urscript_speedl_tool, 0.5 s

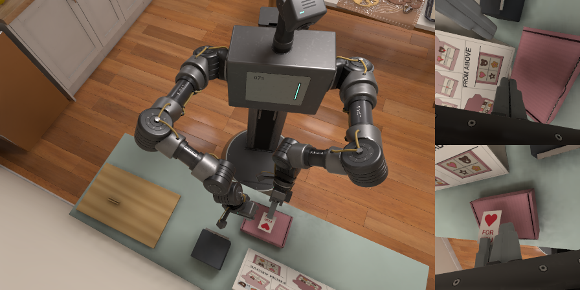R 46 1023 200, 33 93 -18, -85 37 37, 0. L 127 1048 212, -31 64 -70, 26 77 59, 0. Base. Camera 1181, -6 90 43, 100 7 0

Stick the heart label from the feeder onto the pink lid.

speedl(in_tool([0.000, -0.009, 0.032, 0.00, 0.00, 0.00]), a=5) # right
rq_move(255) # right
speedl(in_tool([0.000, 0.000, 0.000, 0.01, -0.01, -0.01]), a=5) # left
rq_move(255) # left
set_base([0.000, 0.000, 0.000])
